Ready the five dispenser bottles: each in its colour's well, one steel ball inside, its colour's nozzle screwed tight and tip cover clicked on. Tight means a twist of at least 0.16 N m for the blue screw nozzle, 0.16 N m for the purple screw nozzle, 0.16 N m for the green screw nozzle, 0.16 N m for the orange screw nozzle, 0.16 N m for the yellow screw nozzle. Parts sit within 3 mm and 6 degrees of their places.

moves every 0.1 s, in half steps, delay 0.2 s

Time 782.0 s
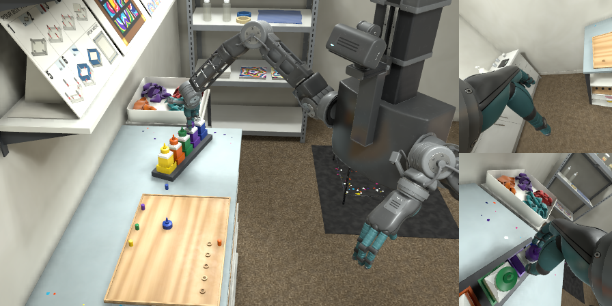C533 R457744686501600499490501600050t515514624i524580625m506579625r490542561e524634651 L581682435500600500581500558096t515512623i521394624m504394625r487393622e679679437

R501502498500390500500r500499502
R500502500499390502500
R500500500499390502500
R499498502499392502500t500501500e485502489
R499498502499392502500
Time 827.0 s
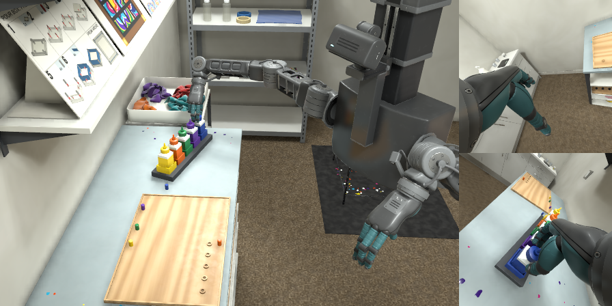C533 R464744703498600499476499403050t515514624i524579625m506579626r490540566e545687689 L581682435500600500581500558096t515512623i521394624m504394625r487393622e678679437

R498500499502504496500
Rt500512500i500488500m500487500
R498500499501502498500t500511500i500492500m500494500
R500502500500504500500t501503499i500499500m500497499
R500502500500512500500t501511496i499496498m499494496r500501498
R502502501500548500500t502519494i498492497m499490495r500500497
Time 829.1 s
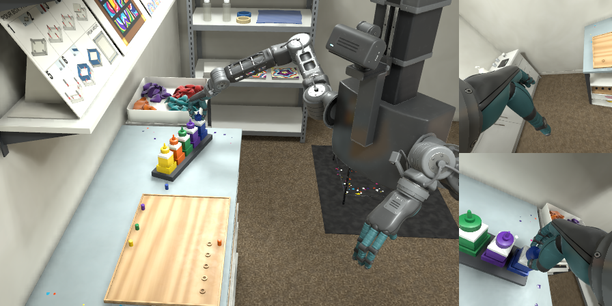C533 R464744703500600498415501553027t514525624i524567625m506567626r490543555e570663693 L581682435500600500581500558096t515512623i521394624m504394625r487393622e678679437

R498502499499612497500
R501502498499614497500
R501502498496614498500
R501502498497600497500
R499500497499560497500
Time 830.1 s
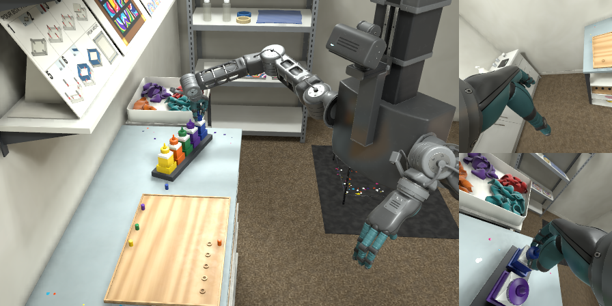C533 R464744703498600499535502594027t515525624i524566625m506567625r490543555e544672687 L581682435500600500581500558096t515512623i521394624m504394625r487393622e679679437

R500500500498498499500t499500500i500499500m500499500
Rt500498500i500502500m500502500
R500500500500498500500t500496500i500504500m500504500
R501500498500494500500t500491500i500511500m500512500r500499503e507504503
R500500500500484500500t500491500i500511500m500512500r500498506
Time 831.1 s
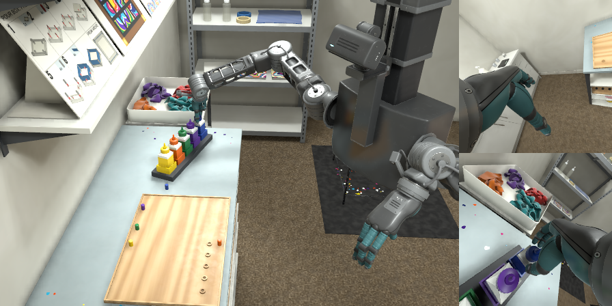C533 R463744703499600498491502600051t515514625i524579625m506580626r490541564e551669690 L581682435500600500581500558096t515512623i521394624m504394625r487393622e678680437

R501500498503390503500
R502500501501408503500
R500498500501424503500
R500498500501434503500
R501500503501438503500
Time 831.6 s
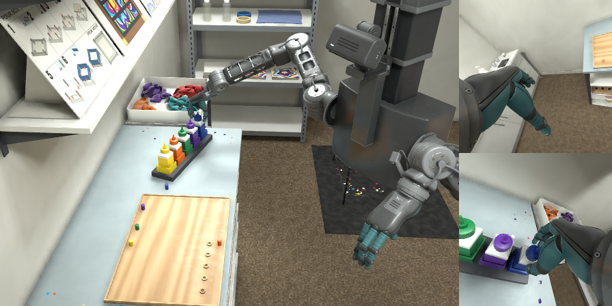C533 R464744702499600499415500553050t515514625i524579625m506580626r490540566e569663693 L581682435500600500581500558096t515512623i521394624m504394625r487393622e679679437

R500498504502440501500
R499500502502442501500
R498500499500440500500
R501502498500434500500
R500500500502426501500
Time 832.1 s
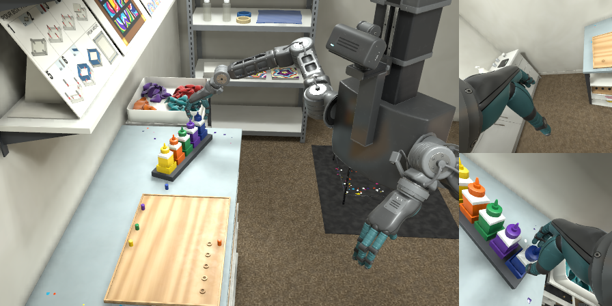C533 R464744703499600500400499502050t515514625i524579625m506580626r490540566e574667695 L581682435500600500581500558096t515512623i521394624m504394625r487393622e679679437

R500500500504420502500
R500502500504408502500
R500502500502396501500
R498500499502390501500
R498498499504396502500
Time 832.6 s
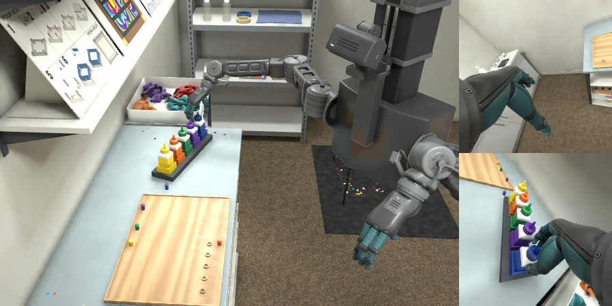C533 R464744703498600500424498435050t515514625i524579625m506580626r490540566e568685695 L581682435500600500581500558096t515512623i521394624m504394625r487393622e678679437

R500498500502430501500
R502500501503468499500
hold
hold
R498502499
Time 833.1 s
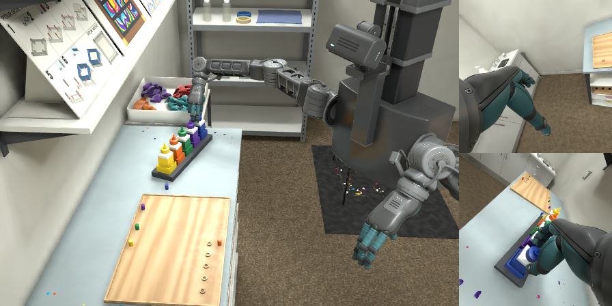C533 R464744703497600499476498403050t515514625i524579625m506580626r490540566e546687689 L581682435500600500581500558096t515512623i521394624m504394625r487393622e678679437

R500502500500500500500
hold
hold
R498498499502500496500t500505500i500495500m501495500
R497498501500502494500t500512500i500488500m501488500
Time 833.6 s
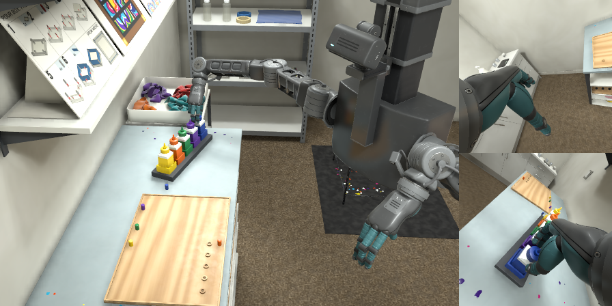C533 R464744703497600499476499403050t515514625i524579625m506580626r490540566e546687689 L581682435500600500581500558096t515512623i521394624m504394625r487393622e678679437

R497498501500504496500t500512500i500488500m500487500
R501500503501504498500t500511500i500488500m500487500
R502500501501504498500t500504500i500495500m500497500
R500500500501512498500t501506498i499499499m500498498
R500502500500548500500t502515495i499496498m499494496r500500497
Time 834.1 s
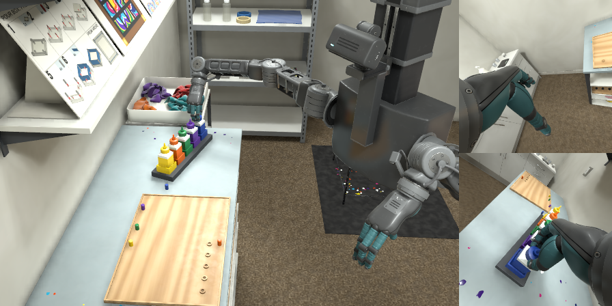C533 R464744703500600500474500403028t514524625i524567626m507567627r490540566e544686688 L581682435500600500581500558096t515512623i521394624m504394625r487393622e678679437

R502504501500588500500t503522493i498492497m499490495
R504502502497608501500i498490497m499489496r500500497
R502500501497608501500t502520494i498489497r500500497
R500498500497598501500
R500498500497588501500r500500497
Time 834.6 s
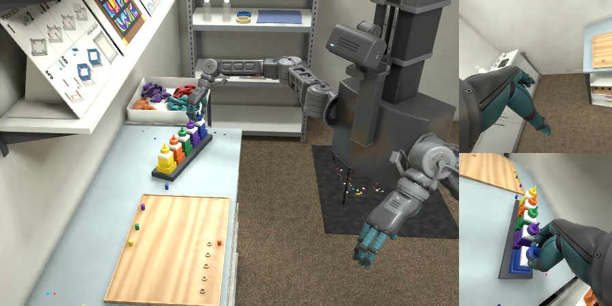C533 R464744703501600499423500436026t515526624i524567625m506567625r490540563e561686694 L581682435500600500581500558096t515512623i521394624m504394625r487393622e679679437

R499498502497580501500r500501497
R500500500499572502500e511426494
R500500500500564500500r500501497
R501500498498560499500
R500500500498562499500e479446487
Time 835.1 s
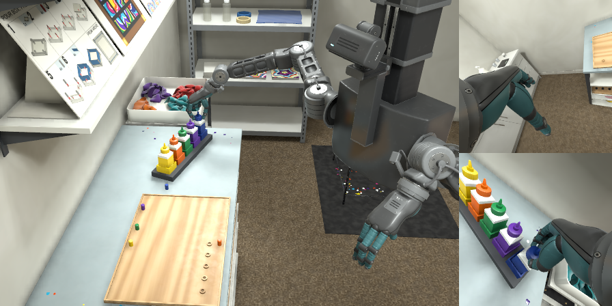C533 R464744703500600498400500504026t514526624i524567625m505567625r490541558e574671695 L581682435500600500581500558096t515512623i521394624m504394625r487393622e678679437

R501500498498566499500r500501499e482474492
R499500497497570501500
R500500500497576501500
R500500500498590499500
R500500500499598497500
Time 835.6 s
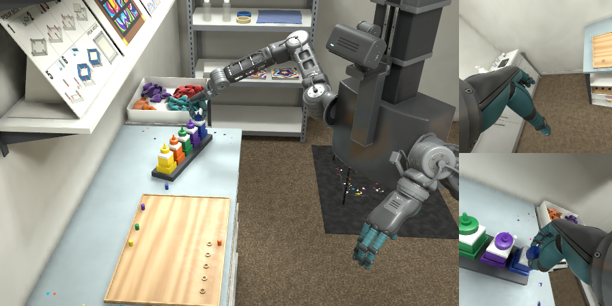C533 R464744703499600497419501558026t514526624i524567625m505567625r490543556e569660692 L581682435500600500581500558096t515512623i521394624m504394625r487393622e679679437

R498500499498568499500
hold
hold
hold
R500500500499516497500
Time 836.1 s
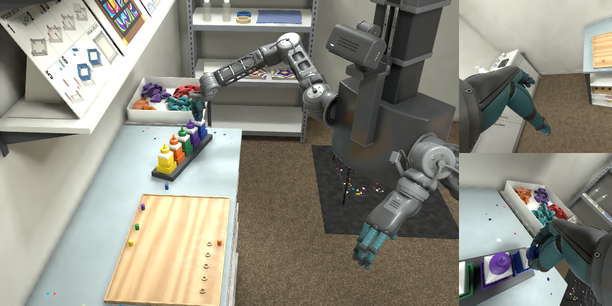C533 R464744703497600497460502592026t514526624i524567625m505567625r490543556e560662691 L581682435500600500581500558096t515512623i521394624m504394625r487393622e678679437

R500500500499532497500
R499500497498538499500
R501500498498538499500
R500502500499540497500
R500502500499540497500
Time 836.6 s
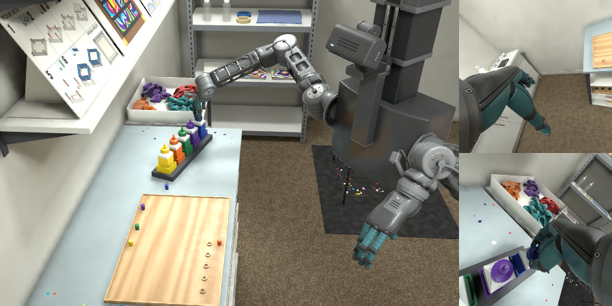C533 R464744703498600497480503598026t512526624i524567625m505568625r490543556e556663691 L581682435500600500581500558096t515512623i521394624m504394625r487393622e678679437

R501500498498538499500t507521494m500489496
R501502498498538499500
R501502498499540497500t509521494m500488496
R501500498499538497500
R501502498498530499500t511521494
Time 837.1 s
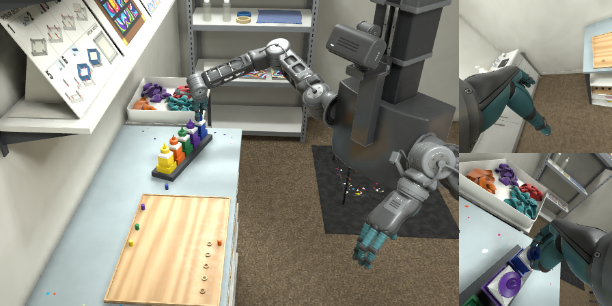C533 R464744703497600497514503599026t509526624i524566625m506568625r490543556e549667689 L581682435500600500581500558096t515512623i521394624m504394625r487393622e678679437

R501502498498520499500
R501500498498516499500t512521494
R501500498498514499500
R500500500500496500500t514521494
hold
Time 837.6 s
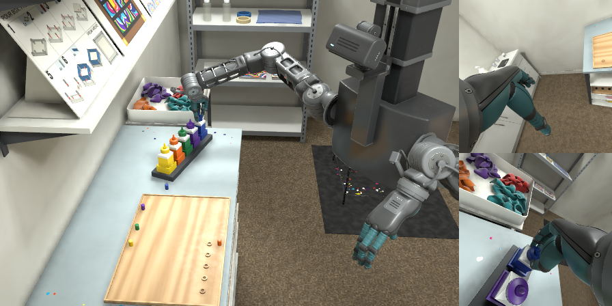C533 R464744703498600497535504594026t510526624i524566625m507568625r490543556e544670687 L581682435500600500581500558096t515512623i521394624m504394625r487393622e678679437

hold
R500500500
hold
Rt507512497i498494498m499494498
Rt501501500i500499500m500499500
R500498500t500498500i500502500m500502500
R500496500t500497500i500504500m500504500
R500484500t501492500i500509500m500510500r500499502
R500458500t502490500i500511500m500511500r500499505
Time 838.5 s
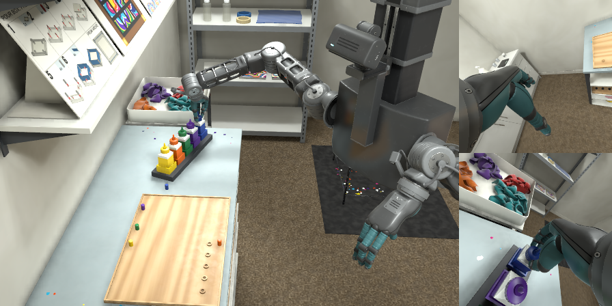C533 R464744703498600497531504595029t512524624i524568625m506568625r490543556e544669687 L581682435500600500581500558096t515512623i521394624m504394625r487393622e679679437

R498434490500496500500t502493500i500508500m500507500r500498506
R489418469500488500500t502497500r500498506
R482430440500480500500t502508500i499489500m500489500r500499506
R475462411502470501500t501507500
R469490394502464501500i500495500m500494500
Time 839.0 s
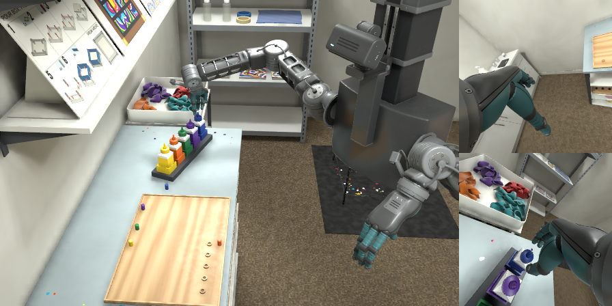C533 R463732700498600497528504596050t514514624i524579625m506579625r490540562e546667688 L581682435500600500581500558096t515512623i521394624m504394625r487393622e678679437

R468500386500460500500t500504500i500498500m500497500
R467500388500460500500i500499500m500499500
R467502388502462501500t500504500
R468502386502462501500t500504499i500498500m500497499r500500499
R468500386500460500500t500502500i500499500m500500499
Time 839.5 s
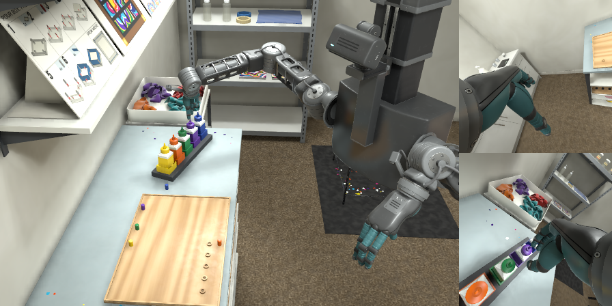C533 R456727674498600497497503600031t515523624i524569625m506569626r490540566e541669686 L581682435500600500581500558096t515512623i521394624m504394625r487393622e678679437

R467500388500460500500
R465500388500460500500m500501500
R466502386502462501500r500500501
R467502388502462501500
R467506388500462500500
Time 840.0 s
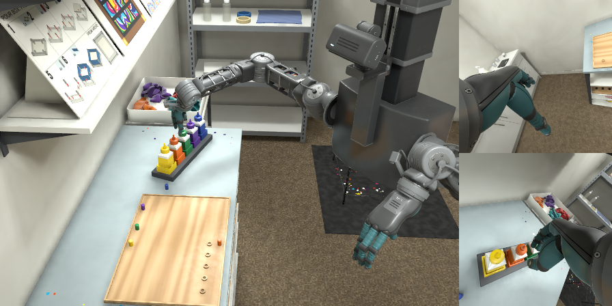C533 R448727644499600498463502593027t515526624i524568625m506568625r490540566e529678679 L581682435500600500581500558096t515512623i521394624m504394625r487393622e678679437

R466510390499460502500
R468520391499460502500e456532451
R470526392500462500500
R468530391502462501500
R468534391502462501500
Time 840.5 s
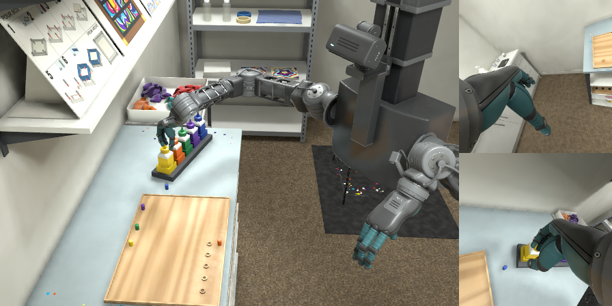C533 R440730615499600498433501574027t515526624i524568625m506568625r490540566e517688667 L581682435500600500581500558096t515512623i521394624m504394625r487393622e678679437

R469534394499462502500
R469532394499464502500
R469532394500464500500
R468532391500462500500e473520430
R467534393499462502500e476516429
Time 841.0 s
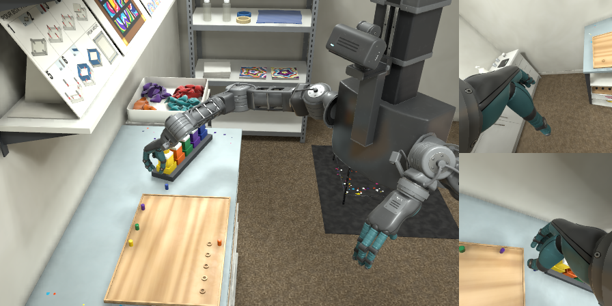C533 R432738587500600499412500548027t515526624i524568625m506568625r490540566e507697651 L581682435500600500581500558096t515512623i521394624m504394625r487393622e678679437

R467532393499462502500
R469534394500462500500
R469532394499462502500
R469534394499464502500
R468536395499464502500
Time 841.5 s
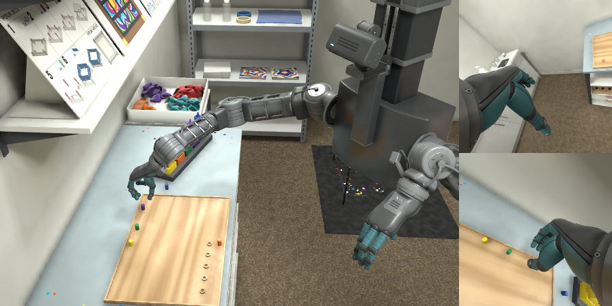C533 R425746559501600500401501515027t515526624i524568625m506568625r490540566e501702631 L581682435500600500581500558096t515512623i521394624m504394625r487393622e679679437

R472536408499468502500
R479542437499478502500
R489538465500488500500
R495524487500494500500
hold
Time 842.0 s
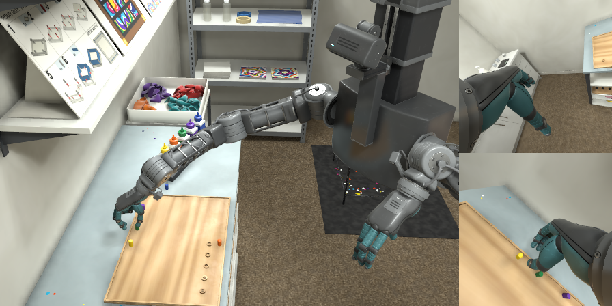C533 R418756534500600500401500486027t515526624i524568625m506568625r490540566e501705608 L581682435500600500581500558096t515512623i521394624m504394625r487393622e679679437

hold
hold
hold
hold
hold
R500522496
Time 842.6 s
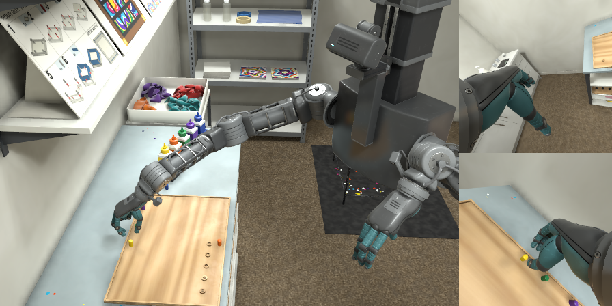C533 R417759532500600500401500484027t515526624i524568625m506568625r490540566e501706606 L581682435500600500581500558096t515512623i521394624m504394625r487393622e679679437

R499542491
R501550492
R502542496t500505500i500496500m500496500e504508491
R500526500
R498510499499500502500i500495500m500496500
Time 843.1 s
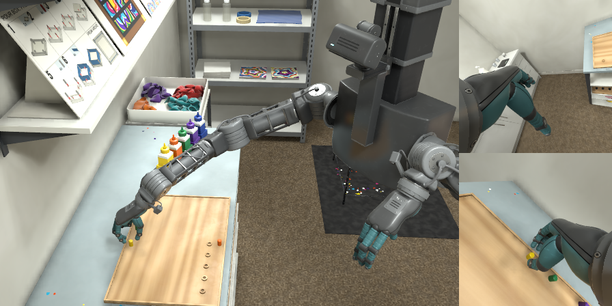C533 R418767531501600500401501484027t515526624i524568625m506568625r490540566e502708603 L581682435500600500581500558096t515512623i521394624m504394625r487393622e679679437

Rt500504500i500495500m500496500
R500502500t500504500i500495500m500496500
Rt500504500i500495500m500496500
Rt500504500i500495500m500496500
Rt500504500i500495500m500496500
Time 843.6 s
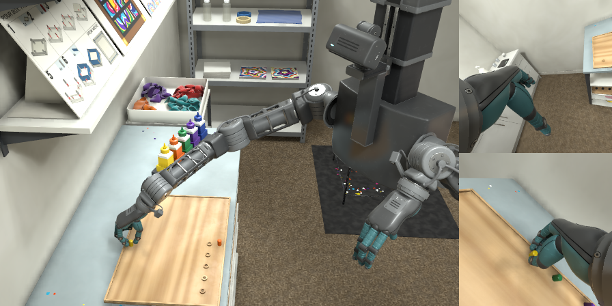C533 R417769531500600500401500484012t515533624i524560625m506561625r490540566e502709603 L581682435500600500581500558096t515512623i521394624m504394625r487393622e679679437

Rt500499500i500495500m500496500
Rt500503499i500499499m500499499r500500499
Rt500508497i499498498m500498498r500500498
Rt501514496i499497498m500497498r500500497
Rt501512496r500500497
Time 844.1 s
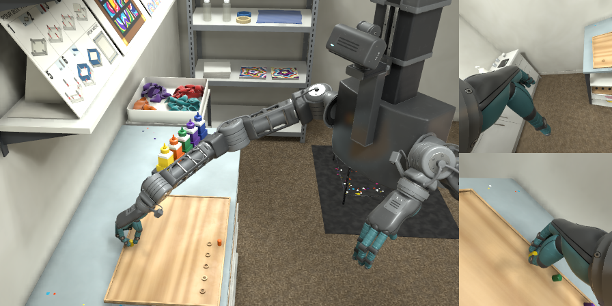C533 R417769531500600500401500484008t515534625i524555625m506558625r490540566e502709603 L581682435500600500581500558096t515512623i521394624m504394625r487393622e679679437

R500494500t501510497i499495499m499495498r500500497
R501472503r500500497
R502444512r500500497
R507430540i499495498r500501497
R513430571500498500500
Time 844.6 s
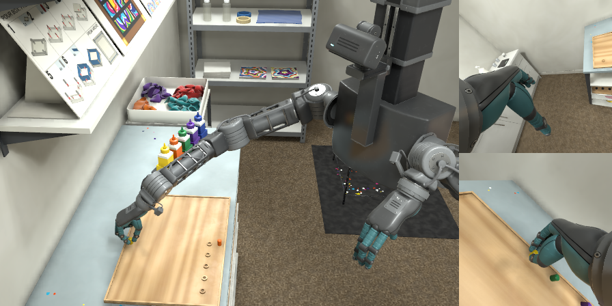C533 R418765531500600500401500484005t515537624i524555625m506558625r490540561e502708604 L581682435500600500581500558096t515512623i521394624m504394625r487393622e679679437

R518444597501496498500r500501497
R520456606501496498500
R521464609501496498500
R521464611r500501499e521470609
R521464611501496498500
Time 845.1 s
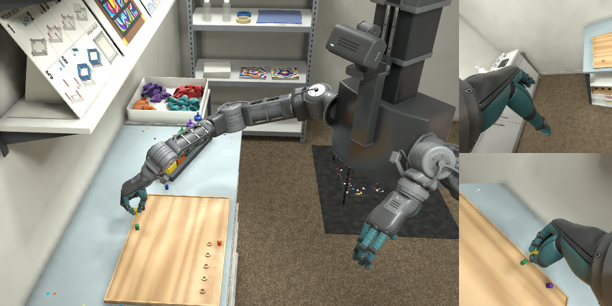C533 R421750552499600500402499481005t515537624i524555625m506558625r490542557e501704627 L581682435500600500581500558096t515512623i521394624m504394625r487393622e679679437

R521462611
R521464609501496498500
R519462610
R519464610500496500500
R519462608500496500500
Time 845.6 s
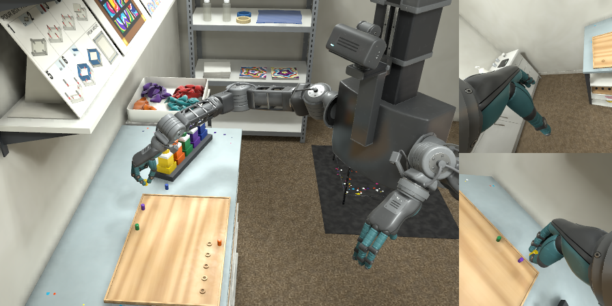C533 R426740581500600500402500478005t515537624i524555625m506558625r490543556e508696653 L581682435500600500581500558096t515512623i521394624m504394625r487393622e679679437

R521462609501496498500
R521462609
R521464611500496500500
R521468611
R521476611501496498500
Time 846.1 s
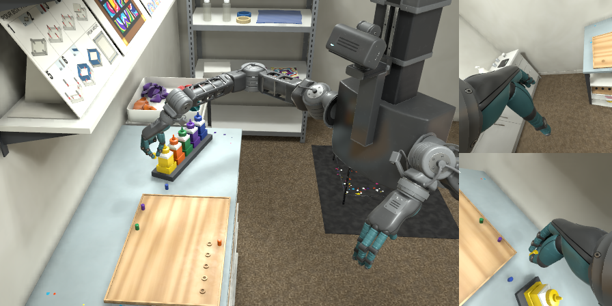C533 R430731609500600501403500476005t515537624i524555625m506558625r490543556e522684673 L581682435500600500581500558096t515512623i521394624m504394625r487393622e679679437

R519488608
R514506584498498499500
R510522554
R505522524e512504507
R501512509e505508504
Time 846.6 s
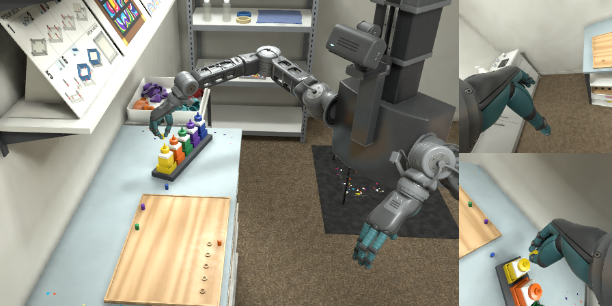C533 R435728635500600500404500473005t515537624i524555625m506558625r490543556e537672684 L581682435500600500581500558096t515512623i521394624m504394625r487393622e679679437

Re498502499
hold
hold
hold
hold
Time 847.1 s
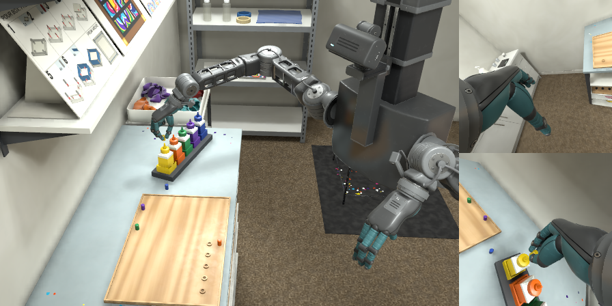C533 R435730637500600500404500473005t515537624i524555625m506558625r490543556e538672685 L581682435500600500581500558096t515512623i521394624m504394625r487393622e679679437

R502504501500500504500
R504510500501500509500
R507514499501500509500
R506514496499498508500
R503514499
R502516501
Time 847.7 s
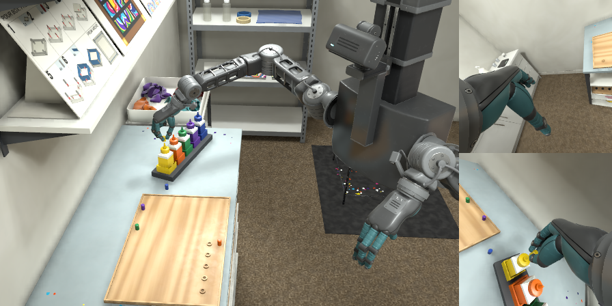C533 R435732637495600500404496473005t515537624i524555625m506558625r490543556e540671686 L581682435500600500581500558096t515512623i521394624m504394625r487393622e679679437

R500516500
R499516497
R500518500t500508497m500494497r500501499
R500516500
R499510502
